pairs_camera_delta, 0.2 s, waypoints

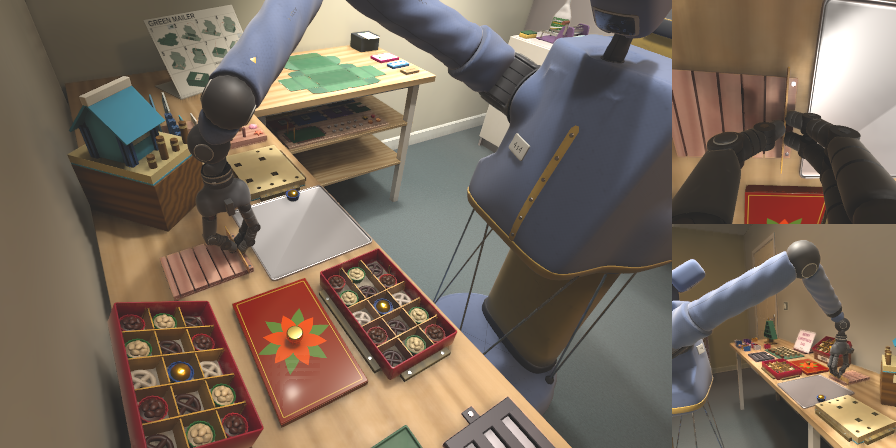R -233 45 904, 1 74 67, 86 -35 38, 0, tips 0 -9 176, 15 10 178, -15 10 177. Base. Camera 674, 5 -76 -65

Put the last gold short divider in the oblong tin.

position x=+13 y=-32 z=-31 rotation rx=+0.0 ry=+0.1 rz=-0.1 thumb thumb_x=+0 thumb_y=+17 thumb_z=-9 index index_x=+0 index_y=-14 index_z=-6 middle middle_x=+0 middle_y=-13 middle_z=-5 | base forward=+0 left=+0 turn_left=+0.0
